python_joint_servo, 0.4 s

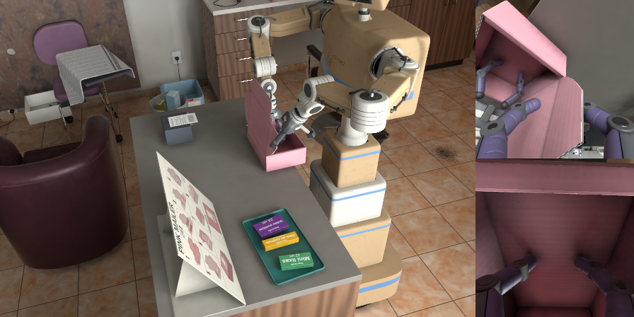R joints 89 3 -109 92 -56 0 -4, 343 -9 899, -2 25 -97, -100 -3 1, 47, tips 0 -31 146, 0 33 147. L joints 99 49 -99 131 -54 -13 39, 381 151 1032, 34 -45 -83, 67 74 -13, 37, tips 0 28 147, 0 -26 146. Torso joints 566. Base. Camera 779 1359 1924, -17 -78 -61, -97 25 -5
right.servo_j([1.558, 0.060, -1.910, 1.600, -0.983, -0.008, -0.062])
right.gripper.move(0.047)
right.move_thumb(0.000, -0.031, 0.146)
right.move_index(0.000, 0.033, 0.147)
left.servo_j([1.734, 0.848, -1.730, 2.280, -0.945, -0.232, 0.679])
left.gripper.move(0.037)
left.move_thumb(0.000, 0.028, 0.147)
left.move_index(0.000, -0.026, 0.146)
torso.move(0.566)
base.move(0.000, 0.000, 0.000)

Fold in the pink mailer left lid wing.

right.servo_j([1.543, 0.057, -1.923, 1.593, -0.971, -0.027, -0.070])
right.gripper.move(0.028)
right.move_thumb(0.000, -0.028, 0.146)
right.move_index(0.000, 0.019, 0.146)
left.servo_j([1.767, 0.587, -1.722, 2.381, -1.062, -0.406, 1.225])
left.gripper.move(0.027)
left.move_thumb(0.000, 0.025, 0.145)
